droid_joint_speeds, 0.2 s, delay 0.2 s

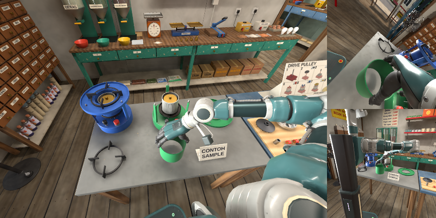R joints 96 82 -118 131 98 -40 -37, 347 -173 123, 0 1 -100, 26 97 1, 96, tips 16 -19 119, 21 111 121, 4 111 123, -13 107 121, -28 103 102. Torso joints 743. Base. Head -23 48. Camera 124 -36 643, 62 -26 -74, -39 -92 0

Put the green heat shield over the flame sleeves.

[0.07, 0.05, 0.08, 0.00, 0.07, -0.10, 0.07, 0.00, 0.000, 0.000, 0.000, 0.000, 0.000, 0.000, 0.000, 0.000, 0.000, 0.000, 0.000, 0.000, 0.000, 0.000, 0.000, 0.000, 0.000, 0.000, 0.00, 0.00, 0.00]
